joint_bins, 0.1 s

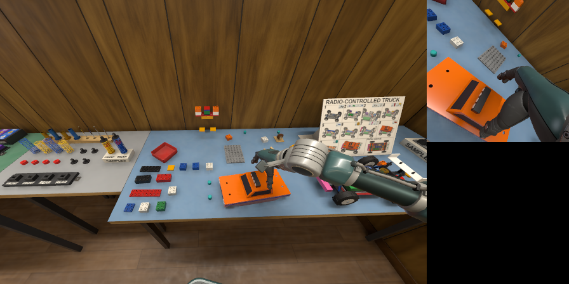R joints 85 58 -90 125 58 -63 50, 487 -98 944, 0 0 -100, 90 43 -1, 96, tips 15 -12 123, 24 106 124, 7 106 126, -10 40 66, -22 39 60. Torso joints 668. Base. Camera 135 14 1395, 72 16 -67, 21 -98 0

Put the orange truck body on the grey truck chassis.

126 125 127 129 121 126 135 255 128 128 128 128 128 128 128 128 128 128 128 128 128 128 128 128 128 128 128
